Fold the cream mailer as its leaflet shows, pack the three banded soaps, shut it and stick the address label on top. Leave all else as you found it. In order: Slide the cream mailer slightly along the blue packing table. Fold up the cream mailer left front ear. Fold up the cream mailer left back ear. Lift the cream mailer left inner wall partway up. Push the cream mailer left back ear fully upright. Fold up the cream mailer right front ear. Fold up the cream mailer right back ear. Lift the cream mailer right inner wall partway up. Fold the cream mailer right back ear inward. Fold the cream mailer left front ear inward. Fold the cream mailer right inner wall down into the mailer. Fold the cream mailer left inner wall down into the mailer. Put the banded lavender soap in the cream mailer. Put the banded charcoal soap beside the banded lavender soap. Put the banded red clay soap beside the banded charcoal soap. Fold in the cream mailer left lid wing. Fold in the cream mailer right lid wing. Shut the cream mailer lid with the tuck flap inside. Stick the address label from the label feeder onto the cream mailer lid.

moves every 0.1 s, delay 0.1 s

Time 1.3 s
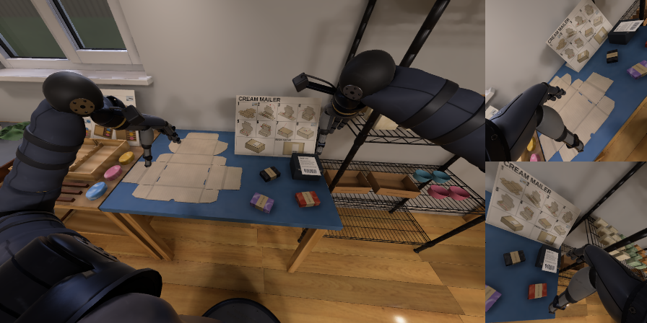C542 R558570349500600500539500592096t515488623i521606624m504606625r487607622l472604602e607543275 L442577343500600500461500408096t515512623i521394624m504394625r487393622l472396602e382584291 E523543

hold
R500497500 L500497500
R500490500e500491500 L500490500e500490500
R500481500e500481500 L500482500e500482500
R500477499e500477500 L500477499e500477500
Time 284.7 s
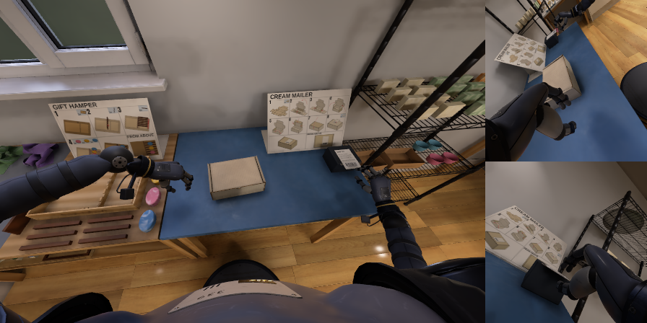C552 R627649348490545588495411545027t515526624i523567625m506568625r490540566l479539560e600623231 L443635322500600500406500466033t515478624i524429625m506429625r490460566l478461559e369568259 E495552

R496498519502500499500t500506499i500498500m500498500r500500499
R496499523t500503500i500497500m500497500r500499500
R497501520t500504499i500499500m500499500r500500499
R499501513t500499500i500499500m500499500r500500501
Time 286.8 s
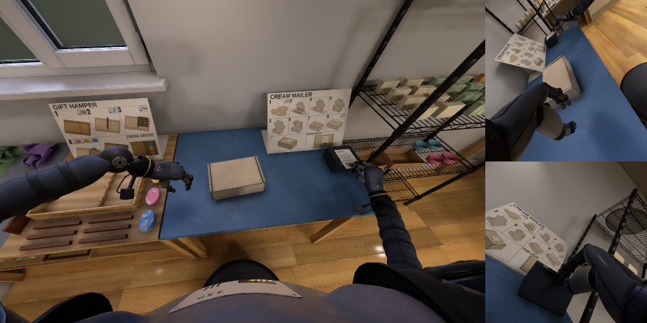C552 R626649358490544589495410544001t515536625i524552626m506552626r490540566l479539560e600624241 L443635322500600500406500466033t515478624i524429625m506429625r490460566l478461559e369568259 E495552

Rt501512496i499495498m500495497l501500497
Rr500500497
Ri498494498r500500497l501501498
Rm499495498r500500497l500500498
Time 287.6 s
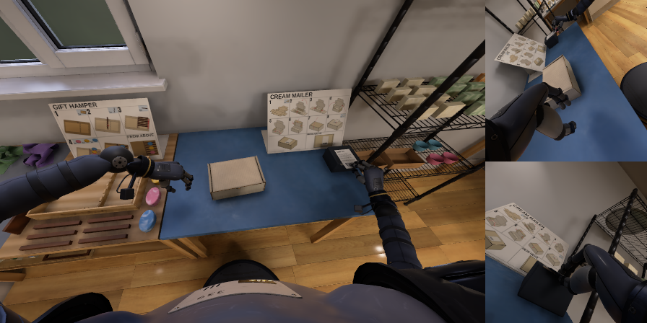C552 R626649358490544589495410543000t515539624i523551626m506551625r490540560l479540554e600624241 L443635322500600500406500466033t515478624i524429625m506429625r490460566l478461559e369568259 E495552

Rl500501498e515490496
Re519487496
Rr499501499l500501499e519487497
Re518486499
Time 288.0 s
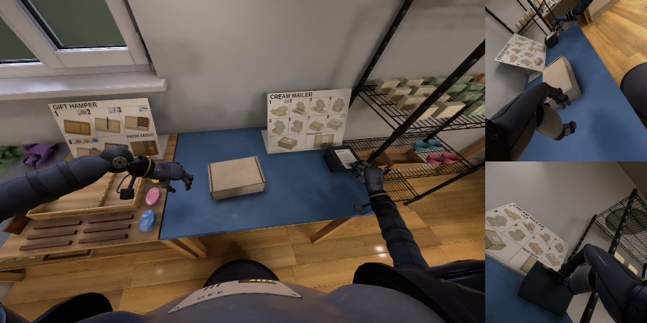C552 R626649358490544589495410543000t515539624i523551626m506551625r490541557l478541552e607619240 L443635322500600500406500466033t515478624i524429625m506429625r490460566l478461559e369568259 E495552

Re517486500
Rr500501499e517485502
Re517485503
Re517484504
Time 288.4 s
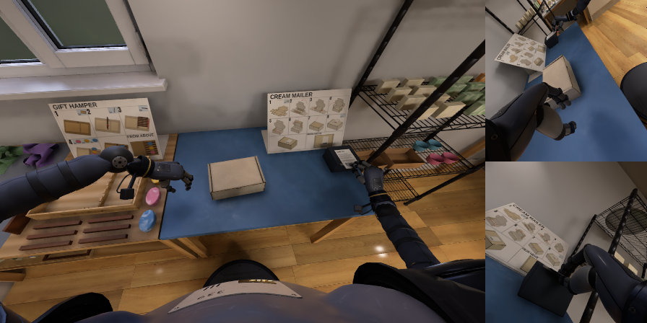C552 R625649358490544589494410543000t515539624i523551626m506551625r490542556l478542551e614613240 L443635322500600500406500466033t515478624i524429625m506429625r490460566l478461559e369568259 E495552

Re516484505
Re515483507
Re515483508
Re514483509
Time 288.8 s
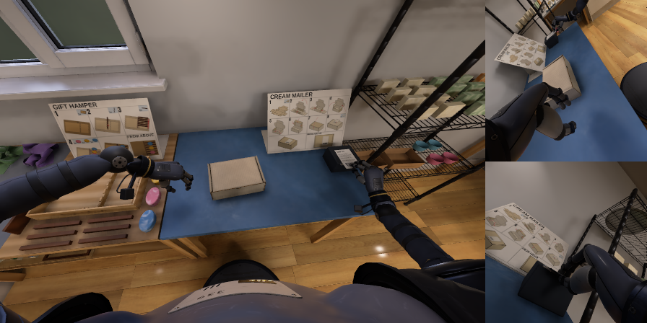C552 R625649358490544589494410543000t515539624i523551626m506551625r490542556l478542551e621606243 L443635322500600500406500466033t515478624i524429625m506429625r490460566l478461559e369568259 E495552

R500501500e513483510
Re512483512
R500499500
R500496500
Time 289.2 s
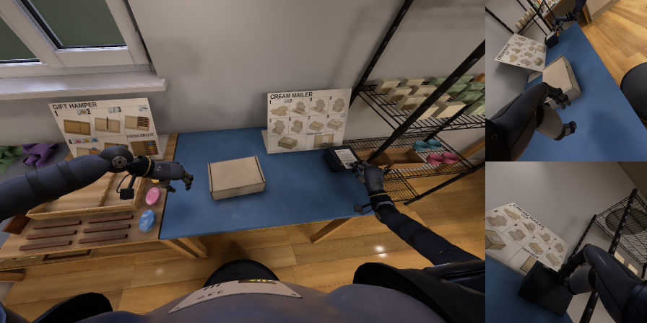C552 R625649358490544589494410543000t515539624i523551626m506551625r490542556l478542551e625599247 L443635322500600500406500466033t515478624i524429625m506429625r490460566l478461559e369568259 E495552

R500493501e505492500
R500488501
R500482501
R500476502
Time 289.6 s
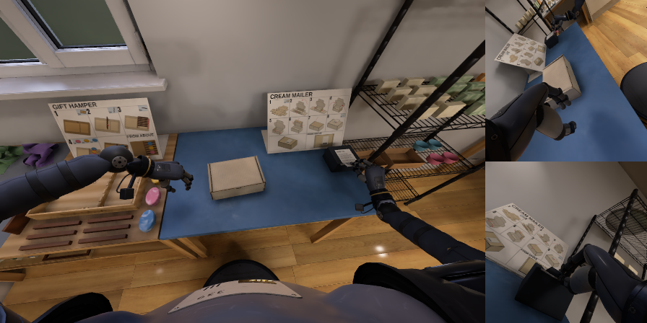C552 R625645359490544589494410544000t515539624i523551626m506551625r490542556l478542551e628595246 L443635322500600500406500466033t515478624i524429625m506429625r490460566l478461559e369568258 E495552

R500470503
R499466504
R493464503
R485463501
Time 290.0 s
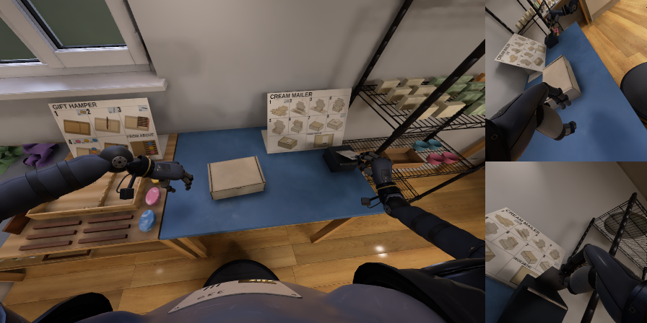C552 R625632360490544589494410544000t515540623i523551626m506551625r490542556l478542551e633586244 L443635322500600500406500466033t515478624i524429625m506429625r490460566l478461559e368568259 E495552

R470472498
R455484496500499500500
R447494494500498500500e495512491
R445498493e491519492
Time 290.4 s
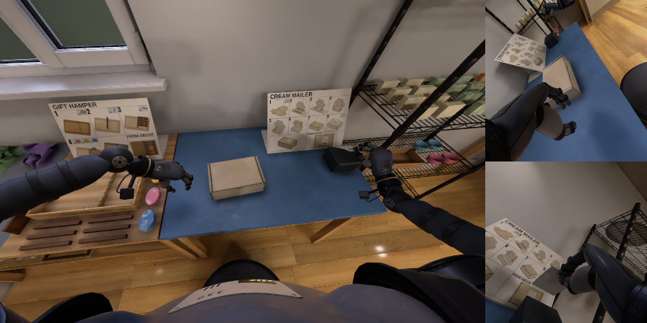C552 R610622359489544589494410544000t515540623i523551626m506551625r490542556l478542551e633584240 L443635322500600500406500466033t515478624i524429625m506429625r490460566l478461559e369568259 E495552

R445500493
R444500493500498500500
R444500493
R444500493500498500500e479533496
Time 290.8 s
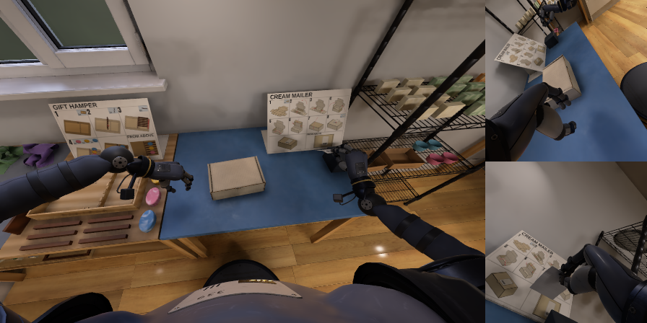C552 R587623356488544589493410544000t515540623i523551626m506551625r490542556l478542551e626598236 L443635322500600500406500466033t515478624i524429625m506429625r490460566l478461559e369568259 E495552

R444499494e476533498
R445500494500498500500
R444500493 L506499510
R445500493500498500500 L515498523
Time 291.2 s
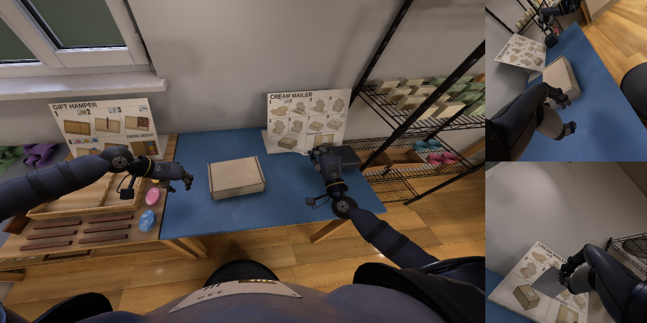C552 R563623353486544589492410544000t515540623i523551626m506551625r490542556l478542551e615612235 L443635322500600500406500466033t515478624i524429625m506429625r490460566l478461559e369569260 E495552

R445500494 L522496535500501500500
R445501494500498500500 L526495542
R445501494 L527495543500502500500
R445500493500498500500 L526494541
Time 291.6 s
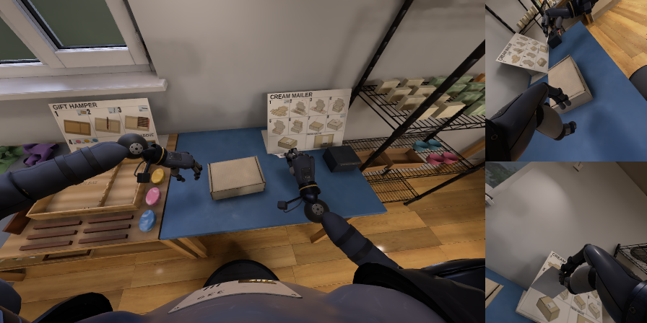C552 R539623350485544588492410543000t515540623i523551626m506551625r490542556l478542551e599624236 L452633337500600499406500467033t515478624i524429625m506429625r490460566l478461559e379572276 E495552

R444499493 L523495535501501500500
R444500493500498500500 L518496528
R445501493 L511498517
R447502494500498500500 L504499507
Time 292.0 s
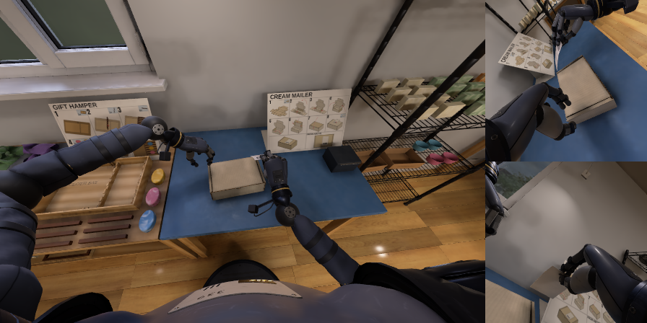C552 R515623347483544588491410543000t515540623i523551626m506551625r490542556l478542551e581632239 L461632351500600500405500469033t515478624i524429625m506429625r490460566l478461559e388574287 E495552

R456508498
R469515502
R484514503
R495506502t502508497i499494497m499495497r500501500
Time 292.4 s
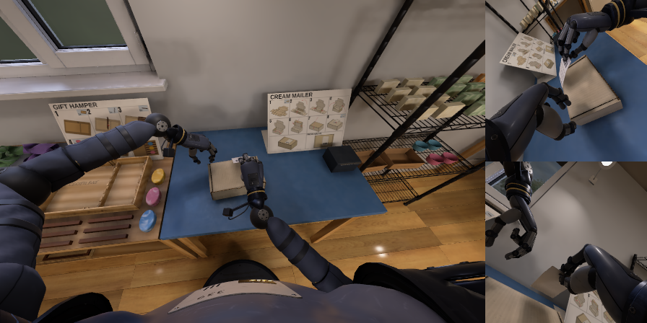C552 R500626347482544588490410543000t515540623i523551626m506551625r490542556l478542551e572634241 L462631352500600500405500469033t515478624i524429625m506429625r490460566l478461559e388574287 E495552

hold
hold
hold
hold
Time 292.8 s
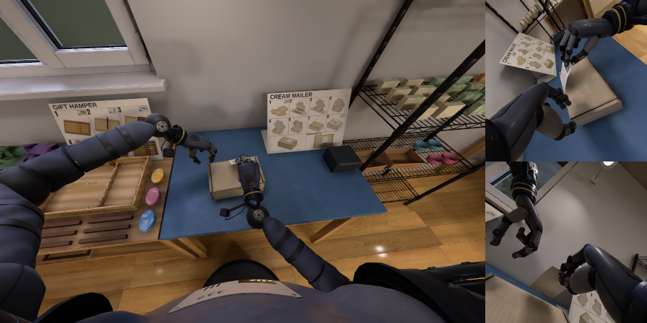C552 R498628347482544588490410543000t516539623i524550625m505551625r490543556l478542551e571635242 L462631352500600500405500469033t515478624i524429625m506429625r490460566l478461559e388574287 E495552

R501508498502500501500 L514502504e509497510
R502516495504500501500 L529503507
R503522492505500501500 L541504510
R504522489505500501500 L546505511500500501500
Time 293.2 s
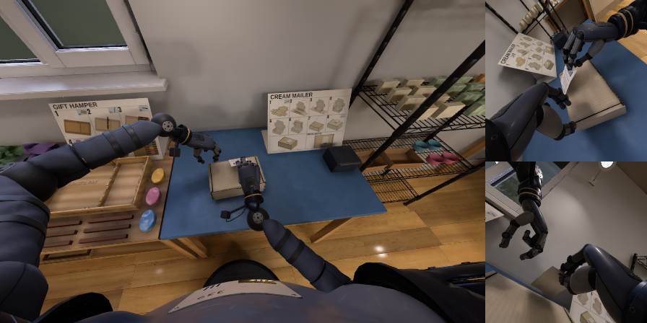C552 R499632346481541589491409540000t516539623i524550625m505551625r490543556l478542551e574634243 L469632354500600500405500469033t515478624i524429625m506429625r490460566l478461559e395574293 E495552

R503521487505500501500 L547505511
R502518488504500501500 L546505511
R502514491 L540512509
R501511495 L531519507e528508511
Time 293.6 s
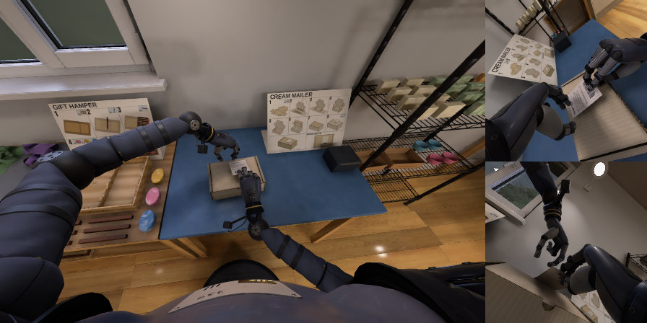C552 R500640341481535592492406534000t516539623i524550625m505551625r490543556l478542551e576633243 L489635359499600499405499469033t515478624i524429625m506429625r490460566l478461559e410577302 E495552

R500507497500500500500 L517523504e518509505
L506522502
L501519500
R500500500t501506498i499496498m500497498 L500515500
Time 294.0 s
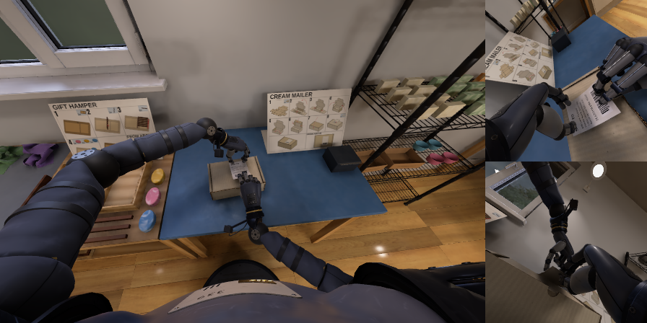C552 R500642340481534592492406534000t516539623i524550625m505551625r490543556l478542551e576633243 L495644361499600499405499469033t515478624i524429625m506429625r490460566l478461559e416581303 E495552

Rt500502500i500499500m500499500 L500512500
Rt500499500i500501500m500501500 L499511500
R500500500t500498500i500502500m500502500 L498513500
R500500500t500497500i500504500m500504500 Lm500498501
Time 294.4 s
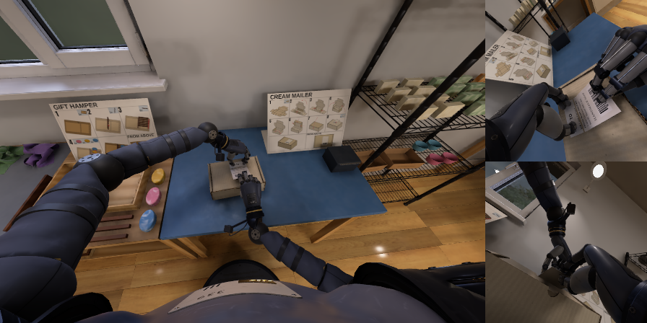C552 R500642340481534592492406533000t516537624i524551625m505551625r490543556l478542551e576633244 L496647362500600501405500469033t515479624i524430625m506430625r490460566l478461559e417582303 E495552

Rt500497499i500505500m500505500 L498514500i500498500
Rt500493499i500510500m500510500r500499502l501498502 Lt499498500
Rt500492499i500509500r500498506l500499503
Rt500493500r500499504l501498506 Lt499499500m500498501
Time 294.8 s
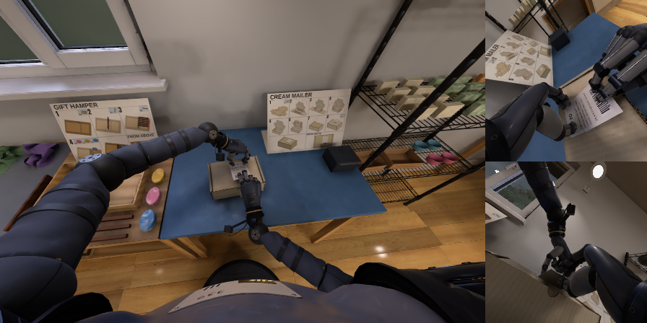C552 R500642340481534592492406533014t515530624i524558625m505559625r490542557l479541552e577633244 L496647362500600500405500469033t515479624i524430625m506430624r490460566l478461559e417582304 E495552

Rm501502501r500499503 Lt500495499i500501500m500501500r500500499
Rt500498501r500500502l500500503 Lt500490499i500503500m500503500r500500497l501500497
Rl500500502 L498513499t501486498i499505499m500505499
R501501501t500501501r500500502l500500502 Lt501485497i499506499m500505499r500500497
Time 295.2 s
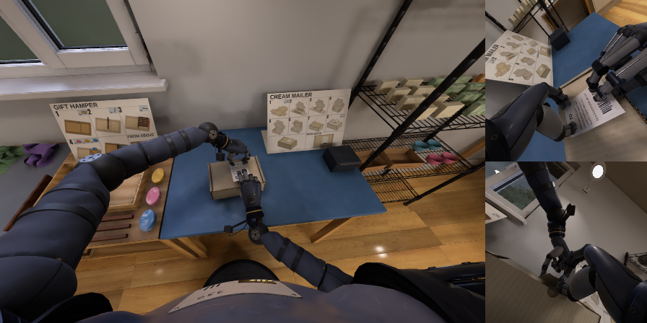C552 R500642340481534592492406533023t515525624i524563625m506563626r490541562l479540557e577633244 L496647362500600501405500469033t516479624i524430625m506431624r490460564l479461558e417582304 E495552

R501501500t500501500r500500502 Lt500487497i499505499m500502499r500500497l501499497
Rt500502500r500500502e503499502 Lt500491499i500501500m500499500
R501501500r500500502 Lt500497500i501498501m500497501r500500497
Rt500503500 L499512499500501500500t499502502i501495502m500496502r500499497l500500498
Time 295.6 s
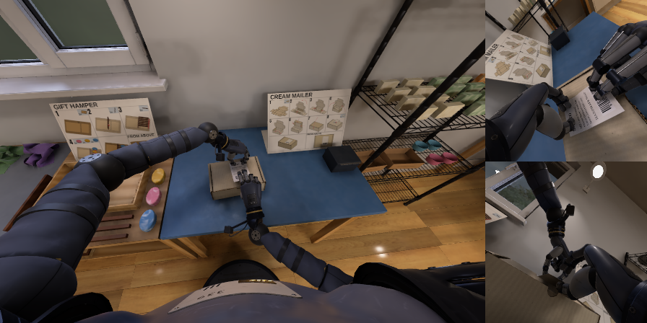C552 R500642339481534592492406533023t515525625i524563625m506563626r490541564l479539559e577633244 L496647362500600500405500469019t516470622i523436623m506435623r490460561l479460555e417582303 E495552

Rt500503499r500499501 Lt499503502m500496502r500499499l499499499
Lt499504502i501494502
Rt500502499 Lt499505501m500496501r499499502l500500502
Lt499506501m500496501r500500503l501501503
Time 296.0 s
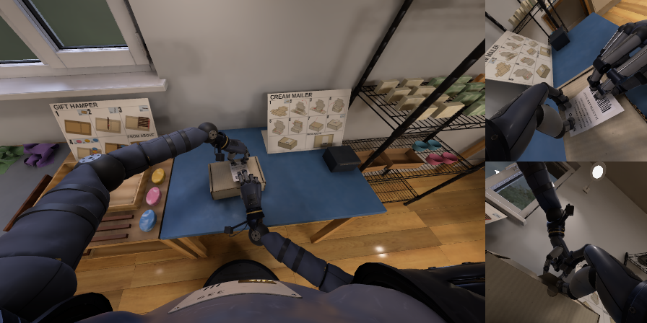C552 R500642339481534592492406533021t515527624i524563625m506563626r490540566l479539559e578633244 L496647362500600501405500469020t516470623i523435624m506434624r490459559l478459553e417583303 E495552

R500501500
Lt499506501i500494501r500501503l500501502
R501501499 Ll500500502
R501500499
